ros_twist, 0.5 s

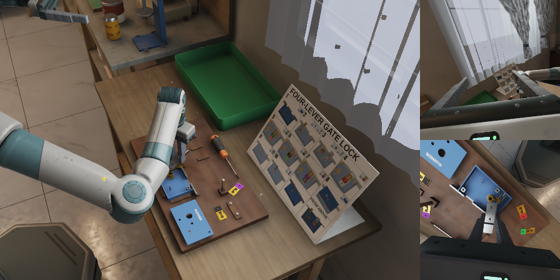R 556 -430 76, 1 1 -100, -17 99 1, 27. L 557 -101 512, 56 -83 -7, -83 -55 -12, 128. Base. Camera -52 -1135 1125, 51 47 -72, 67 -74 0

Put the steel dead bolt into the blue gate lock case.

right_twist: {linear: {x: -0.089, y: -0.100, z: -0.028}, angular: {x: 0.00, y: -0.01, z: -0.74}}
right_gripper: {position: 0.000}
left_twist: {linear: {x: 0.000, y: 0.000, z: 0.000}, angular: {x: 0.00, y: 0.00, z: 0.00}}
left_gripper: {position: 0.128}
cmd_vel: {linear: {x: 0.000, y: 0.000}, angular: {z: 0.000}}
